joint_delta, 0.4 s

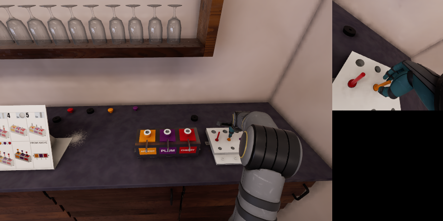R joints 18 27 -4 98 -10 18 17, 550 -198 75, 0 0 -100, 87 -50 0, 20, tips 13 23 104, 18 55 105, 4 56 105. Torso joints 578. Base. Camera 25 155 662, 78 -3 -63, -4 -100 0

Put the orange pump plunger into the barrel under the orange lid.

R493524492508496467508501t500500500i500500500m500500500 B500500500
